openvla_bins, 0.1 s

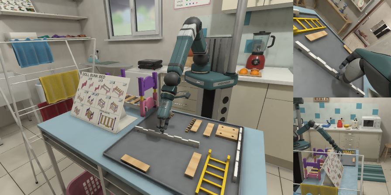R 82 147 704, 2 92 38, -51 34 -79, 8, tips 15 30 124, 16 63 126, 6 44 74. Base. Camera 462, -4 -93 -37

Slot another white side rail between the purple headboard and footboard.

128 132 129 128 128 128 20 128 128 128 128 128 128 128 128 128 128 128 128
